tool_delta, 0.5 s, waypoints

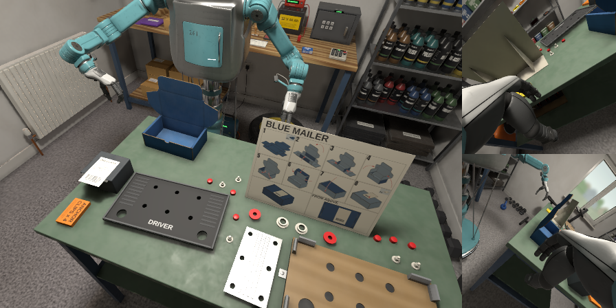R -472 604 920, 10 99 -4, 93 -11 -34, 41, tips 15 19 124, 22 75 125, 4 75 125. L 267 644 856, -7 100 -2, 14 3 99, 76, tips 15 -1 124, 21 -92 126, 4 -92 125. Base. Camera 1540, 4 70 71, 100 -6 0

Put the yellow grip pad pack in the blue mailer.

R499502500500500500501t500500500i500500500m500500500 L498498502500500500499t500499500i500500500 B548599449
